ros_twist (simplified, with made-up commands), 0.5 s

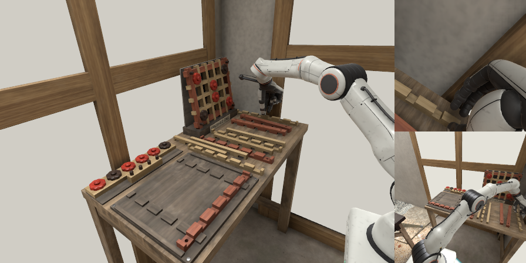R 624 -570 55, 1 -2 -100, -11 -99 1, 21, tips 22 45 176, 34 88 178, 9 86 177, -14 57 94, -30 55 85. Base. Camera 286 625 524, 50 -75 -44, -84 -53 -6

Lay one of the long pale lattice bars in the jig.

twist: {linear: {x: 0.002, y: 0.011, z: -0.033}, angular: {x: 0.01, y: 0.00, z: 0.01}}
gripper: {position: 0.025}
thumb: {thumb_x: -0.002, thumb_y: -0.004, thumb_z: 0.002}
index: {index_x: 0.001, index_y: 0.003, index_z: 0.000}
middle: {middle_x: 0.000, middle_y: 0.004, middle_z: 0.001}
ring: {ring_x: 0.000, ring_y: 0.000, ring_z: 0.000}
little: {little_x: 0.000, little_y: 0.000, little_z: 0.000}
cmd_vel: {linear: {x: 0.000, y: 0.000}, angular: {z: 0.000}}
